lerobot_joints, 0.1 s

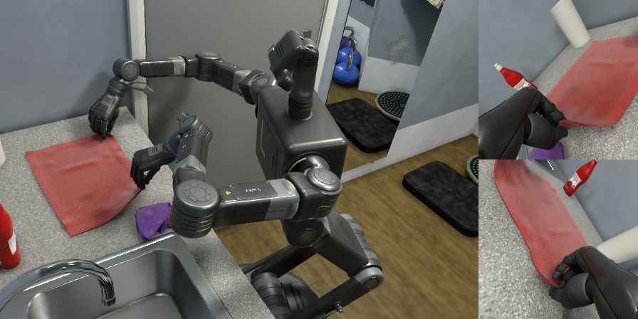R joints 66 66 -55 91 96 -61 -37, 535 -344 926, 14 -2 -99, 61 79 7, 7, tips 14 35 125, 20 64 125, 3 50 126, -12 55 121, -28 53 109. L joints 104 15 -93 120 50 -95 102, 438 -29 991, 21 -1 -98, -98 3 -21, 0, tips 15 -35 125, 22 -51 126, 4 -49 126, -13 -47 122, -28 -49 109. Torso joints 252. Base. Camera 482 992 1920, -23 -74 -64, -97 22 9
{"right_j1.pos": 66.1, "right_j2.pos": 65.9, "right_j3.pos": -54.5, "right_j4.pos": 90.5, "right_j5.pos": 96.4, "right_j6.pos": -61.4, "right_j7.pos": -37.4, "right_grip.pos": 7, "right_thumb_x.pos": 13.7, "right_thumb_y.pos": 35.2, "right_thumb_z.pos": 125.0, "right_index_x.pos": 20.4, "right_index_y.pos": 63.5, "right_index_z.pos": 125.4, "right_middle_x.pos": 3.3, "right_middle_y.pos": 50.2, "right_middle_z.pos": 126.0, "right_ring_x.pos": -12.2, "right_ring_y.pos": 55.3, "right_ring_z.pos": 121.4, "right_little_x.pos": -28.1, "right_little_y.pos": 52.6, "right_little_z.pos": 108.9, "left_j1.pos": 104.3, "left_j2.pos": 15.3, "left_j3.pos": -92.9, "left_j4.pos": 119.6, "left_j5.pos": 50.4, "left_j6.pos": -95.4, "left_j7.pos": 101.6, "left_grip.pos": 0, "left_thumb_x.pos": 14.9, "left_thumb_y.pos": -35.3, "left_thumb_z.pos": 124.8, "left_index_x.pos": 21.9, "left_index_y.pos": -50.8, "left_index_z.pos": 125.8, "left_middle_x.pos": 4.4, "left_middle_y.pos": -48.5, "left_middle_z.pos": 126.1, "left_ring_x.pos": -12.7, "left_ring_y.pos": -47.1, "left_ring_z.pos": 121.8, "left_little_x.pos": -28.0, "left_little_y.pos": -48.6, "left_little_z.pos": 109.1, "t1.pos": 252.2, "forward.pos": 0.0, "left.pos": 0.0, "turn_left.pos": 0.0}

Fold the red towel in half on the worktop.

{"right_j1.pos": 66.0, "right_j2.pos": 65.8, "right_j3.pos": -54.6, "right_j4.pos": 90.3, "right_j5.pos": 96.5, "right_j6.pos": -61.5, "right_j7.pos": -37.6, "right_grip.pos": 0, "right_thumb_x.pos": 14.8, "right_thumb_y.pos": 42.7, "right_thumb_z.pos": 124.0, "right_index_x.pos": 20.5, "right_index_y.pos": 65.3, "right_index_z.pos": 125.9, "right_middle_x.pos": 4.0, "right_middle_y.pos": 46.9, "right_middle_z.pos": 125.3, "right_ring_x.pos": -12.2, "right_ring_y.pos": 51.4, "right_ring_z.pos": 121.4, "right_little_x.pos": -27.1, "right_little_y.pos": 49.4, "right_little_z.pos": 108.9, "left_j1.pos": 104.4, "left_j2.pos": 15.3, "left_j3.pos": -92.9, "left_j4.pos": 119.6, "left_j5.pos": 50.4, "left_j6.pos": -95.4, "left_j7.pos": 101.5, "left_grip.pos": 0, "left_thumb_x.pos": 21.4, "left_thumb_y.pos": -80.3, "left_thumb_z.pos": 97.5, "left_index_x.pos": 17.2, "left_index_y.pos": -23.2, "left_index_z.pos": 110.6, "left_middle_x.pos": 5.6, "left_middle_y.pos": -33.7, "left_middle_z.pos": 117.6, "left_ring_x.pos": -12.7, "left_ring_y.pos": -47.8, "left_ring_z.pos": 121.8, "left_little_x.pos": -28.0, "left_little_y.pos": -48.5, "left_little_z.pos": 109.1, "t1.pos": 251.9, "forward.pos": 0.0, "left.pos": 0.0, "turn_left.pos": 0.0}
